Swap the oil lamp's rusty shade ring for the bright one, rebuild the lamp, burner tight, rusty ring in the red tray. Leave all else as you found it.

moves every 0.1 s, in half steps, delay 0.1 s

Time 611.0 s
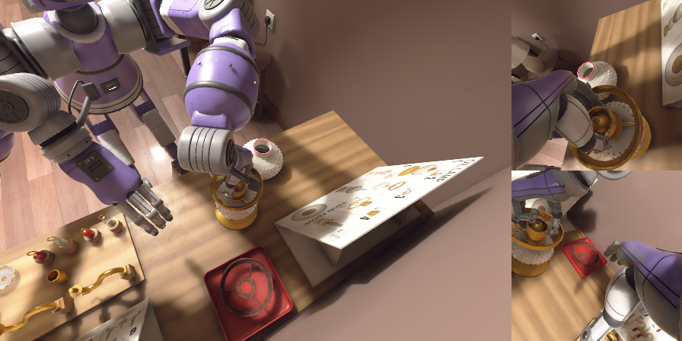C559 R448609298500600500582500442096t515467609i522627609m504627611r488628607e359578284 L496626316492598484456482412045t515485624i524424625m506425626r490460566e490562374

L502500497500604500500m500508497r500500497
L502498497500614500500t501478495i499512498m500510497r500500497
L502500497500616500500e535486556
L501500496500614500500t500479496r500500497
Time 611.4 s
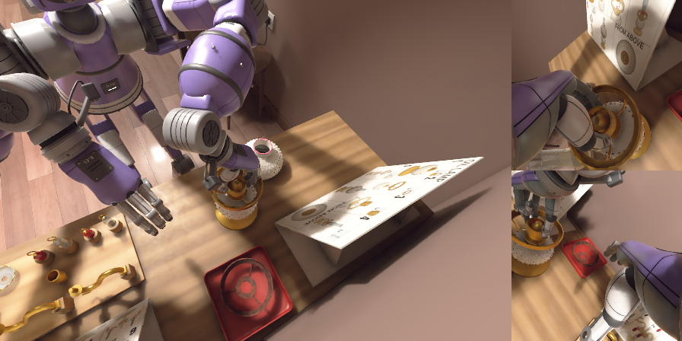C559 R448609298500600500582500442096t515467609i522627609m504627611r488628607e359578284 L496626316484598494408482464042t516483624i524425625m506425625r490460562e495558382

L499500497500614500500e538502561
L499500497499614502500r500499497
L497500498499616502500e538522561
L497500498501614503500
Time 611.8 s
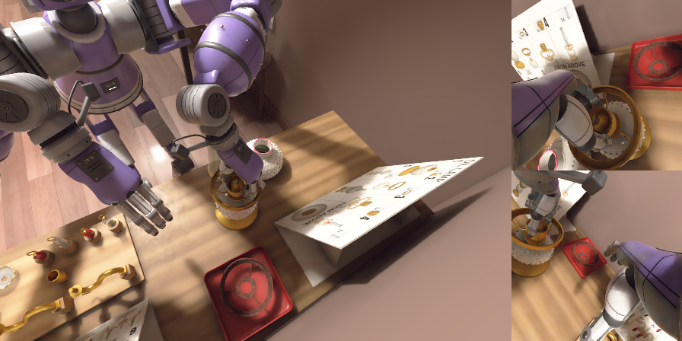C559 R448609298500600500582500442096t515467609i522627609m504627611r488628607e359578284 L496626316486598510419483556042t515483625i524425626m506426625r490459558e505560398

L496500499502614501500r500499498
L497500501499610502500e523538530
L497500501499608502500
L497500501502606501500r500499499e514554497
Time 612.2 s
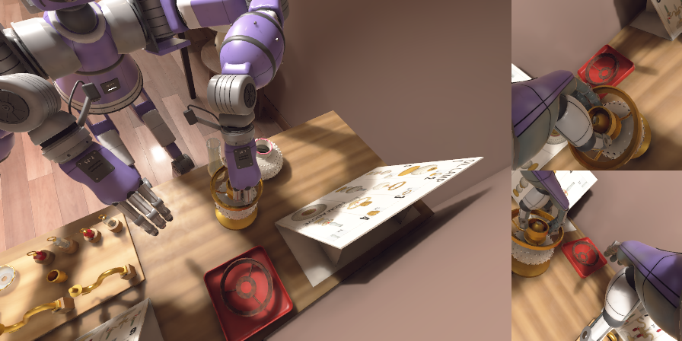C559 R448609298500600500582500442096t515467609i522627609m504627611r488628607e359578284 L495626316499599517488483598042t515482625i524425626m506425625r490458556e510568404

L496500502502604501500
L498500503502608501500
L498500503502612501500
L498500503502616501500
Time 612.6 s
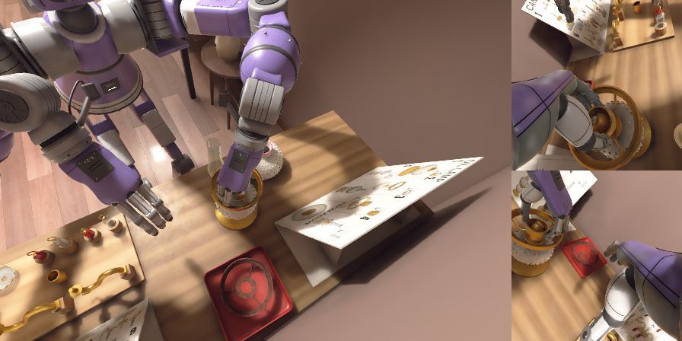C559 R448609298500600500582500442096t515467609i522627609m504627611r488628607e359578284 L495626316511598514553482583042t515482625i524425626m506425625r490457555e511576401

L498500503502616501500e470514430
L499500504503614499500
L499500504501616498500e456494425
L499500504501614498500
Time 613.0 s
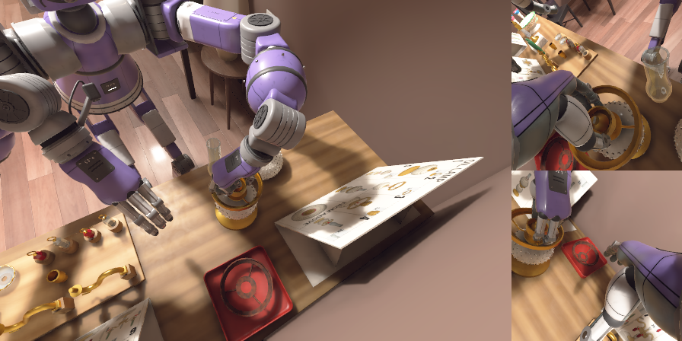C559 R448609298500600500582500442096t515467609i522627609m504627611r488628607e359578284 L495626316517599501598483512042t515482625i524425626m505425625r490457555e505581386

L502500504501614498500
L501500503501586498500
L499500502501536498500
hold
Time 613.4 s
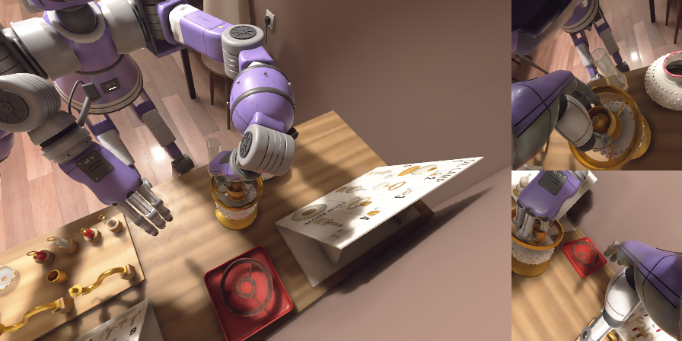C559 R448609297500600500582500442096t515467609i522627609m504627611r488628607e359578284 L495626316513599489578483440042t515482625i524425626m505425625r490457555e497580374

hold
Lt501480496m501509498
Lt500490498i499506499m500504499
L500500500500496500500t500501500i500499500m499500500
L500500500500480500500m500499500e506492509
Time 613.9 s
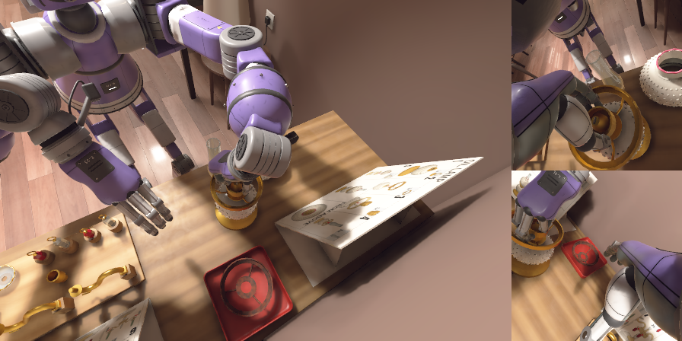C559 R448609298500600500582500442096t515467609i522627609m504627611r488628607e359578284 L495626316513599489576483437043t514484625i524425626m506425625r490457555e496580374

L501498498498458499500t500501500i500498500m500498500
L499496497498426499500t500501500i500498500m500498500
L499496497500398500500t501503500i500497500m500497500
L502496497500384500500t501504500i500495500m500495500r500502504e544494568
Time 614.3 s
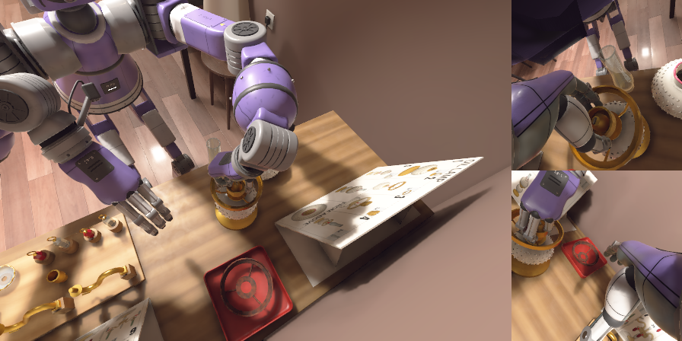C559 R448609298500600500582500442096t515467609i522627609m504627611r488628607e359578284 L495626316517598493592482465048t514486625i524423626m505423625r490457555e499580378

L501496496499384502500t501502500i499496500m501497500r500503506
L499496497497384501500r500503507
Re502500501 L501500498497384501500r500501506e531480573
L504500498497386501500r500500504
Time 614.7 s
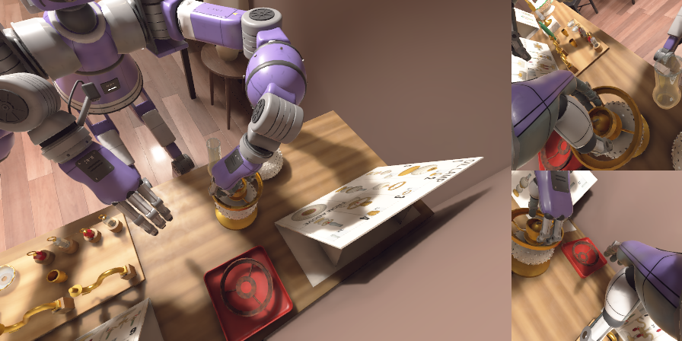C559 R448609298500600500582500442096t515467609i522627609m504627611r488628607e359578284 L495625316516598509585481549054t515488625i524418626m506419625r490460561e508579393

L504498498499386502500r500499503e510462547
L501500498499392502500
L503500499497392501500
L503498499498394499500e487450506
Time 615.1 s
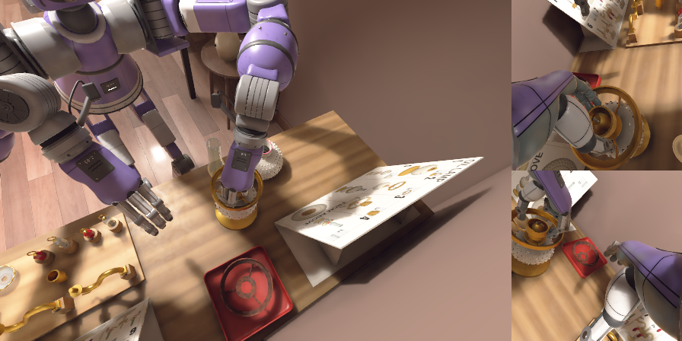C559 R448609298500600500582500442096t515467609i522627609m504627611r488628607e359578284 L495625316504598518519481596054t515488625i524418626m506419625r490460566e510571403

L503498499498392499500
L502500501500392500500
L503500502500386500500e470464459
L503500502500382500500
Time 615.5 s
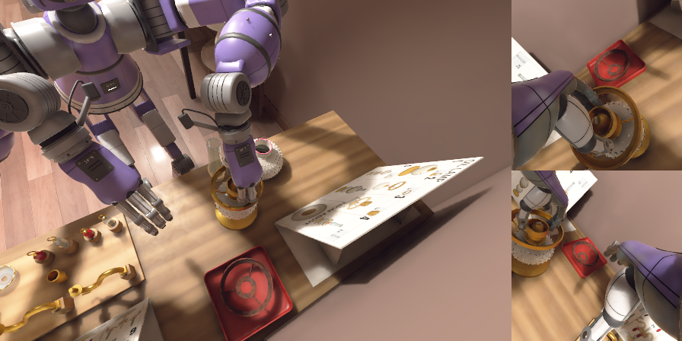C559 R448609298500600500582500442096t515467609i522627609m504627611r488628607e359578284 L495625316490598515444482581054t515488625i524418626m506419625r490460566e507562401

L502498501500382500500e460476437
L501500503501382498500
L499500504501382498500e456494432
L498502503502382501500
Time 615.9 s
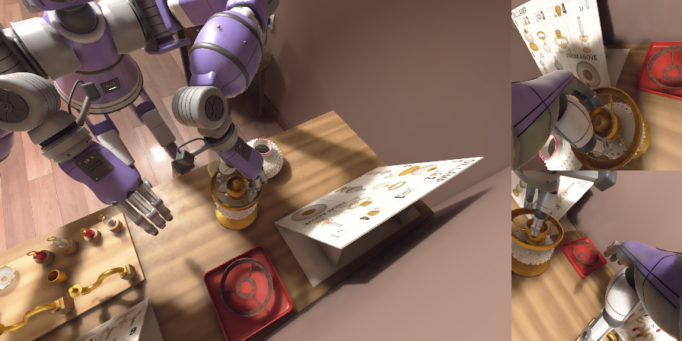C559 R448609298500600500582500442096t515467609i522627609m504627611r488628607e359578284 L496625316482598501402482507054t515488625i524418626m506419625r490460566e499556389

L496500502502384501500
L495504504502384501500e468520447
L495506504502384501500
L494506501500410500500
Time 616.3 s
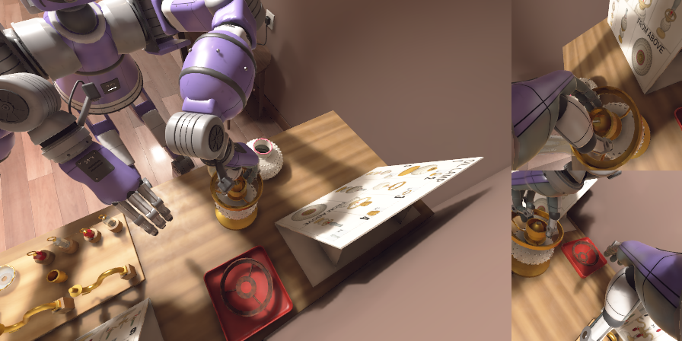C559 R448609298500600500582500442096t515467609i522627609m504627611r488628607e359578284 L496625316488598487433482428054t515488625i524418626m506419625r490460566e492559377

L497504501501458498500
hold
hold
hold
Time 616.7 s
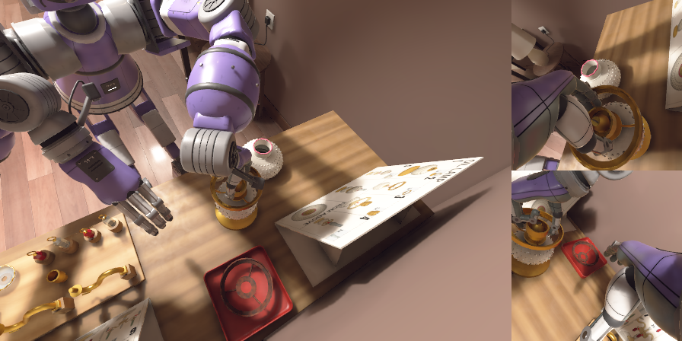C559 R448609298500600500582500442096t515467609i522627609m504627611r488628607e359578284 L495626316495598484468483407054t515488625i524418626m506419625r490460566e490562373

Lt500494500i500505500m500505500
L501500498500504500500t500490500i500510500
L500500500500506500500t500495500i500505500m500505500
L500500500500510500500t500501500i500506500m500505500
L502500501499532502500t500494499i500504499m500503499
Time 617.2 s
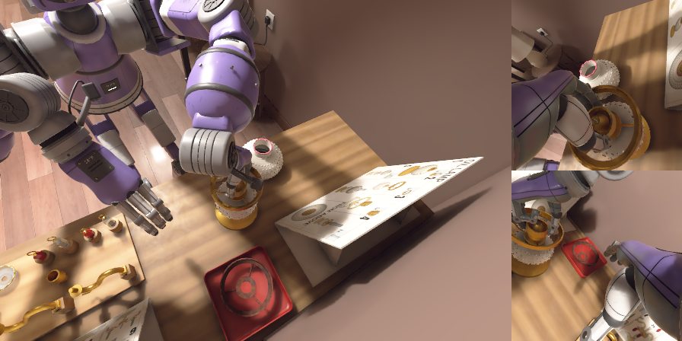C559 R448609298500600500582500442096t515467609i522627609m504627611r488628607e359578284 L495626316494599484466483408045t515484625i524424626m506423625r490460566e490562373

L501500498500558500500t500484497i499507498m500506498r500500497e507480519
L502500497500586500500t501477495i499509498m500508497
L502500497500606500500r500500497
L502500497500614500500i499511498m500510498r500500497e529480550
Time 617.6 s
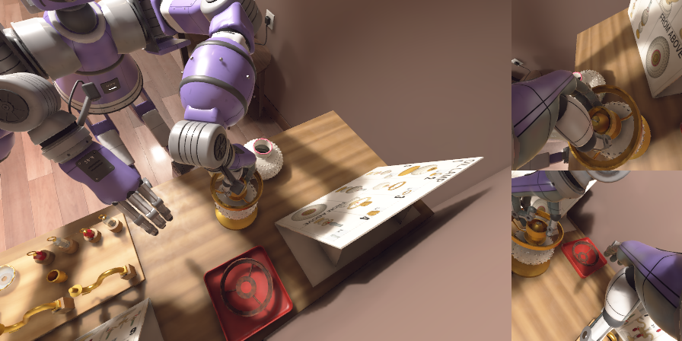C559 R448609298500600500582500442096t515467609i522627609m504627611r488628607e359578284 L496626316488598488432483429043t516483624i524425625m506424625r490460564e491559376

L502500497500612500500t500480496i499512498
L501500498500616500500r500500497
L499500497499614502500e540504563
L499500497501612503500r500499497
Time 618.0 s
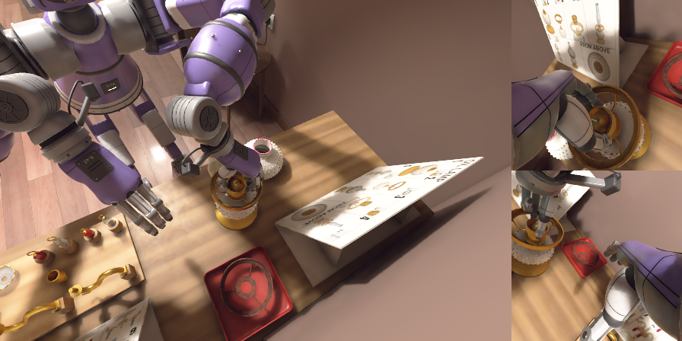C559 R448609298500600500582500442096t515467609i522627609m504627611r488628607e359578284 L496626316483599502402483507042t516483624i524425625m506425625r490460560e499557388

L497500498502614501500e536520558
L497500498499614502500
L496500499499614502500r500499498
L497500501501610503500e523538530
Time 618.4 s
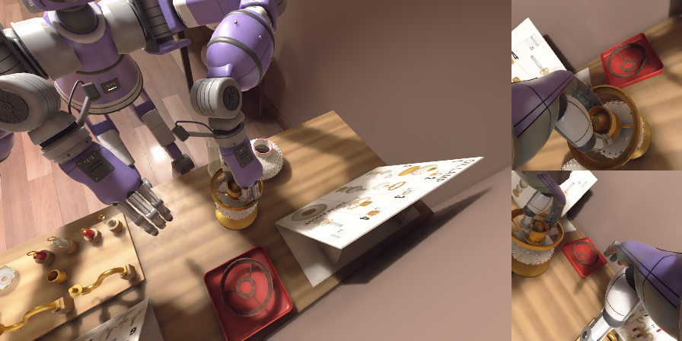C559 R448609298500600500582500442096t515467609i522627609m504627611r488628607e359578284 L495626316491598514441483579042t515483624i524425625m506425625r490459557e506561400

L497502501501608503500
L497500501501604503500e514554500
L499500502502602501500
L498500503502606501500
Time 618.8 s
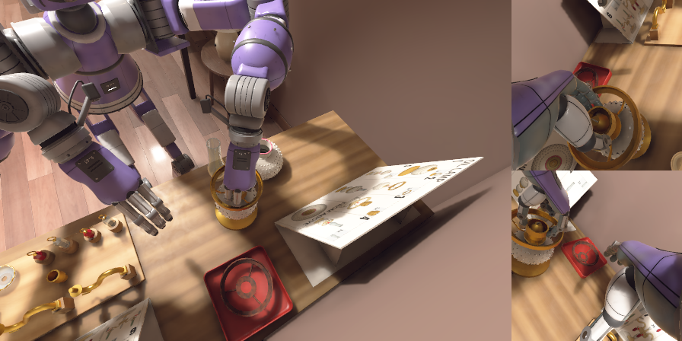C559 R448609298500600500582500442096t515467609i522627609m504627611r488628607e359578284 L495626316504599517517483597042t515482624i524425625m506424625r490458556e511571404

L498502503502614501500
L498502503502616501500
L499500504501614498500e471516428
L499500504501616498500e462502427
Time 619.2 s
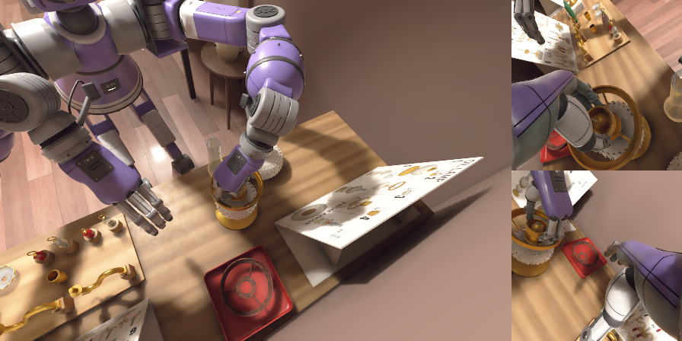C559 R448609298500600500582500442096t515467609i522627609m504627611r488628607e359578284 L495627316515599507588483543042t515482624i524425625m506424625r490458556e507581390

L499502504501616498500e456492425
L501500506501616498500
L502500504501616498500
L501500503501584498500
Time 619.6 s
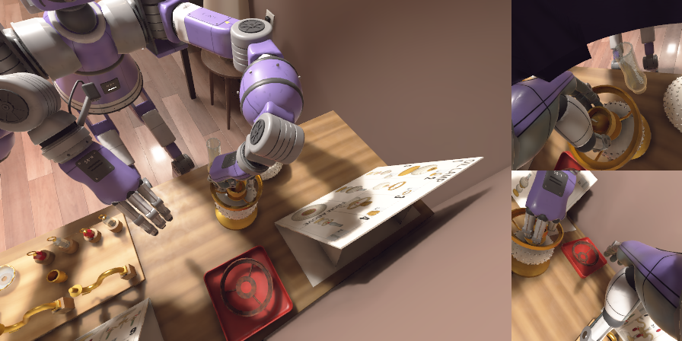C559 R448609298500600500582500442096t515467609i522627609m504627611r488628607e359578284 L495627316516599494594483469042t514482624i524425625m506424625r490458556e500580379

L500500500501536498500
L500500500501508498500
hold
Lt502480496i498510498r500499500
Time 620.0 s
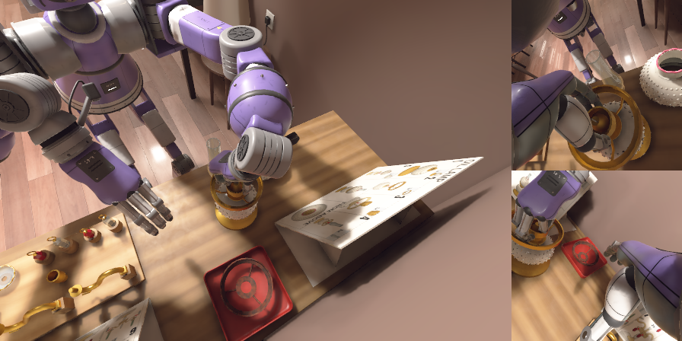C559 R448609298500600500582500442096t515467609i522627609m504627611r488628607e359578284 L495627316512599489576483437042t515483624i524426625m506425625r490458556e496581373

Lt501490499i499505499m500505499
L500500500498498499500t500501500i501500500m500500501r500501500
L500500500498486499500i500499500m500499500r500501500e507494507
L500500500500468500500t500501500i500498500m500498500
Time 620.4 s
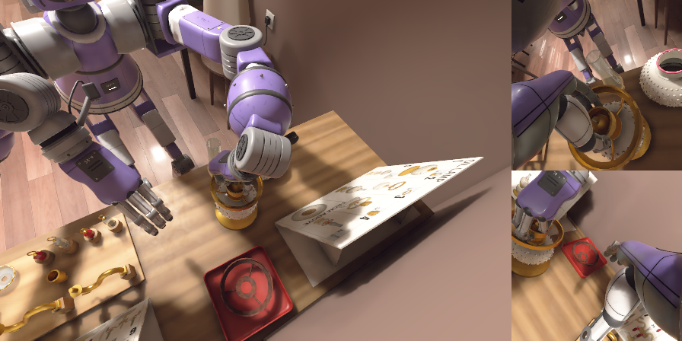C559 R448609298500600500582500442096t515467609i522627609m504627611r488628607e359578284 L495627316513599489577483438045t515485624i525425625m506424626r490458556e496580374

L501498498500440500500t500501500i499498500m500498499
L499498497498406499500t500503500i500497500m500497500e538498547
Re499492502 L499496497498388499500t501504500i500494500m500496500r500501504
L499494497499382502500t501502500i500496500r500501505
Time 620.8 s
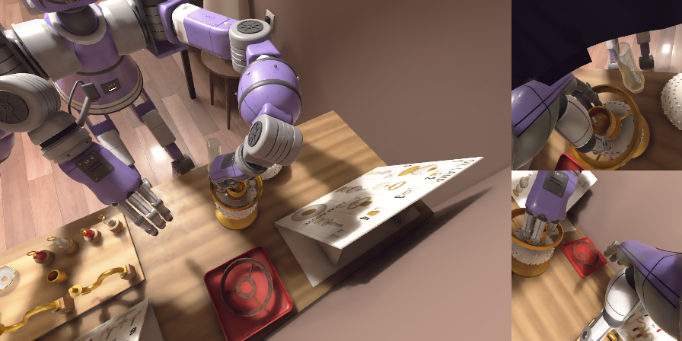C559 R448610298500600500582500442096t515467609i522627609m504627611r488628607e359579284 L495627316518598498598482488050t514487624i524422625m506421626r490458556e501580380

L501496496499384502500r500500507
L502500497499382502500r500501506
L502498497497384501500e524474566
L504498498497386501500r500501503
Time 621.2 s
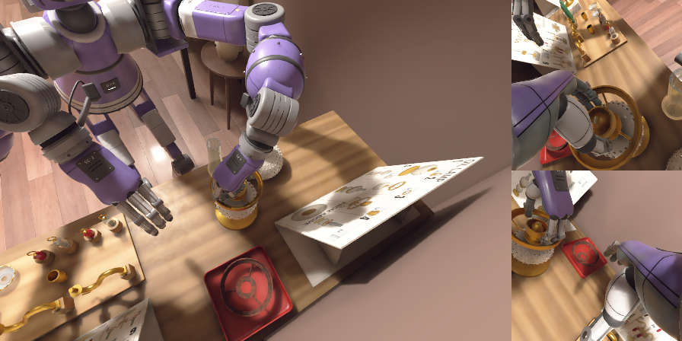C559 R448609298500600500582500442096t515467609i522627609m504627611r488628607e359577285 L495626316512598514563481575054t515488624i524418625m506419626r490460565e510576398

L503498499497390501500e504456541
L503500499497394501500
L503500499499394502500
L503498499499392502500e482452491
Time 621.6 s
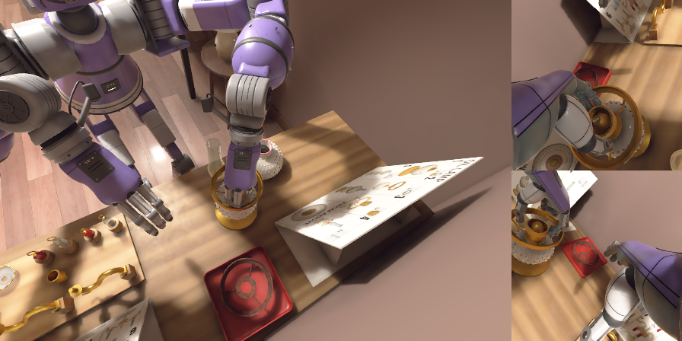C559 R448609298500600500582500442096t515467609i522627609m504627611r488628607e359578284 L496626316500598518498482598054t515488624i524418625m506419626r490460566e510569404

L502500501500394500500
L502500501500388500500
L502500501500382500500e465466448
L503500502501382498500e468486440
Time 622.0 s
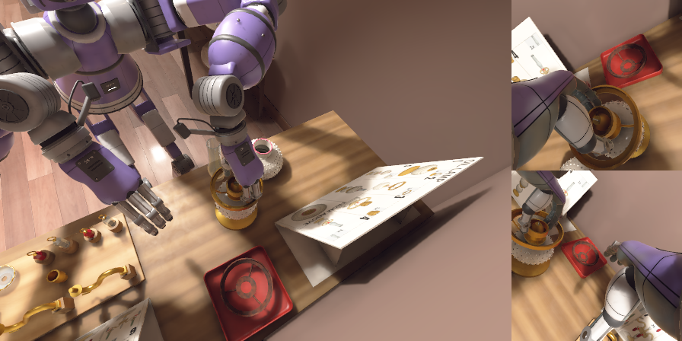C559 R448609298500600500582500442096t515467609i522627609m504627611r488628607e359578285 L496626316486598512426482565054t515488624i524418625m506419626r490460566e506560400

L501498503501382498500
L499502504501382498500
L498500503500384500500
L496502502502380501500e459506439
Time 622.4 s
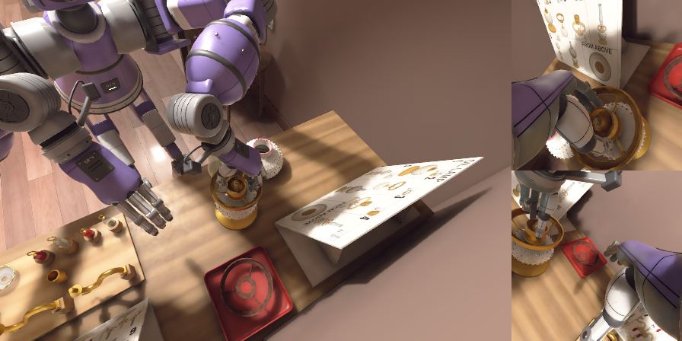C559 R448609298500600500582500442096t515467609i522627609m504627611r488628607e359577285 L496625316483598494406482472054t515488624i524418625m506419626r490460566e497559384

L496502502502384501500
L496504502502384501500e468520450
L496508502502396501500
L497504501501436498500
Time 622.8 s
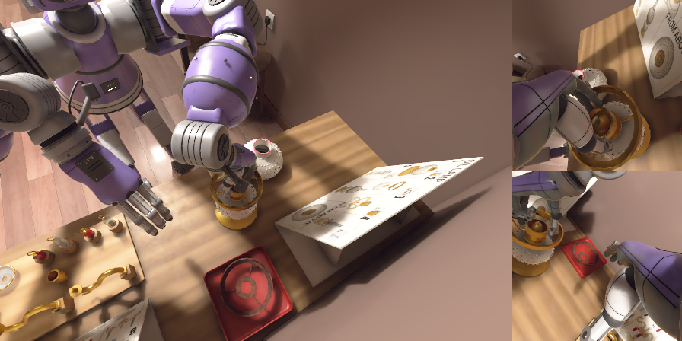C559 R448609298500600500582500442096t515467609i522627609m504627611r488628607e359578284 L496626316491598485452482414054t515488624i524418625m506419626r490460566e492561375

hold
L499500502500498500500
hold
hold
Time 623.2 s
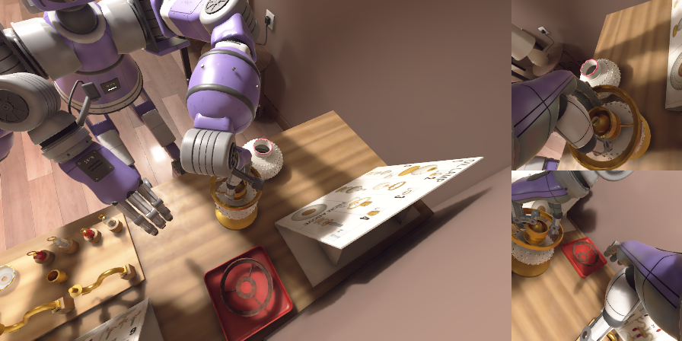C559 R448609298500600500582500442096t515467609i522627609m504627611r488628607e359578285 L495627316494598484468483407054t515488624i524418625m506419626r490460566e490564373

Lt500494500i500506500m500505500
L500500500500502500500t500490500i500510500
L500500500500506500500t500495500i500505500m500505500
L500500500500512500500t500501500i500505500m500505500
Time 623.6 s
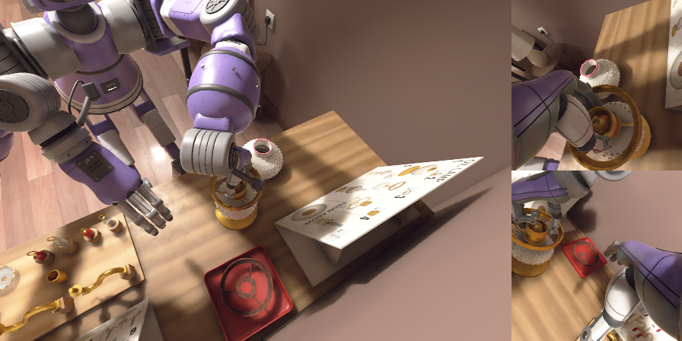C559 R448609298500600500582500442096t515467609i522627609m504627611r488628607e359578284 L495627316494598484466483408045t515484625i524424626m506423626r490460566e490564373

L503500499500532500500t500500499i499502500m500501500
L503500499500558500500t500491499i499505499m500503499r500500499e508482517
L502500497500584500500t500482497i499507498m500506498r500500497
L502500497500600500500t500477496i499510498m500509497
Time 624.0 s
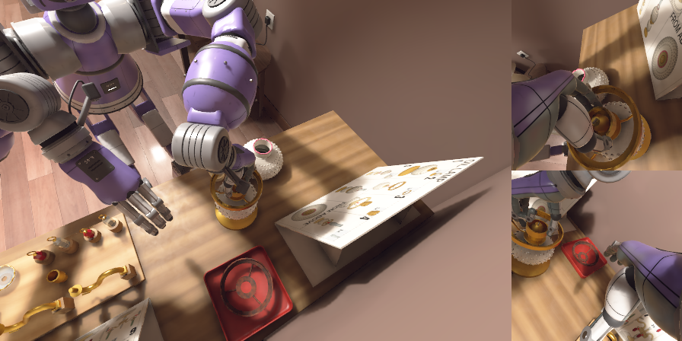C559 R448609298500600500582500442096t515467609i522627609m504627611r488628607e359577285 L496627316488599488432483429044t516484624i524425625m506425625r490460565e492561376

L502500497500608500500t500479496r500500497e528482548
L501500498500612500500t500479496i499512498m500509497r500500497
L499500497499610502500i499511498r500500497e536494558
L499500497499610502500r500500497
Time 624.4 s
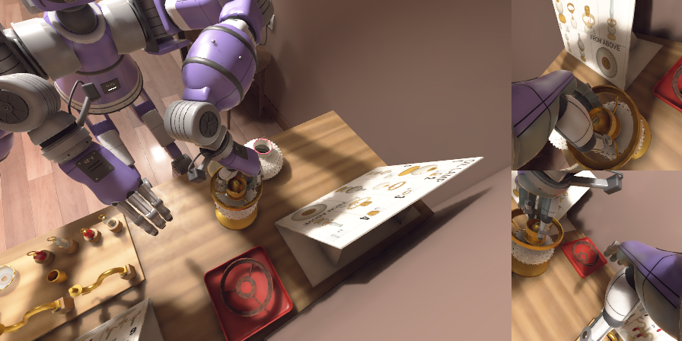C559 R448609298500600500582500442096t515467609i522627609m504627611r488628607e359578284 L496627316483599499402483493043t516483624i524426625m506425625r490460561e497559384

L498500499500608500500e535508559
L498500499502608501500r500499497
L498500499501612503500
L497500501499612502500e530532546
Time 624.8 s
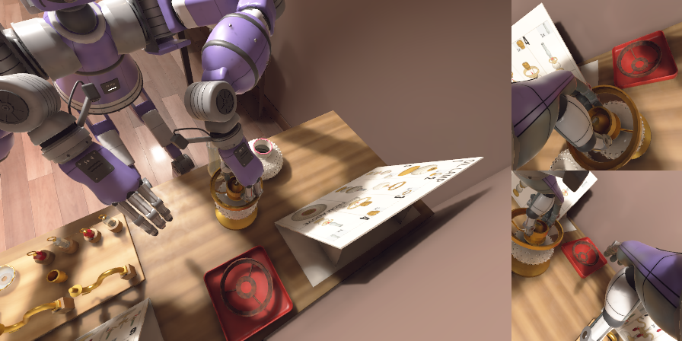C559 R448609298500600500582500442096t515467609i522627609m504627611r488628607e359578284 L496627316488598513428482568043t516483624i524425625m507425625r490459558e505560397

L497500501499608502500m499510498r500499499
L497500501501604503500
L499500502501604503500
L499502502502604501500i499512498r500499499e506540487
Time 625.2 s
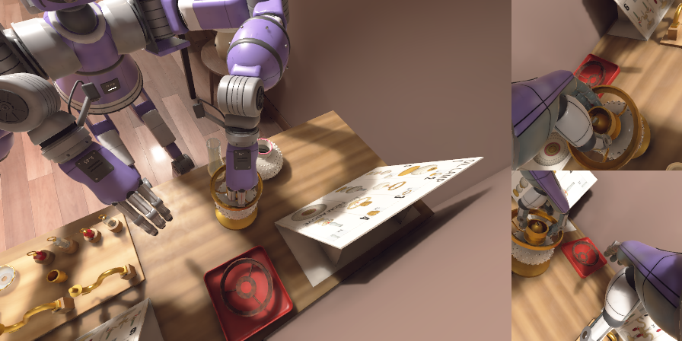C559 R448609298500600500582500442096t515467609i522627609m504627611r488628607e359578284 L495627316503598517511482598043t515482624i524425625m506424625r490458557e511571404

L499502502502606501500
L499500502501606503500
L499500502501588503500e489524462
L499500502502564501500
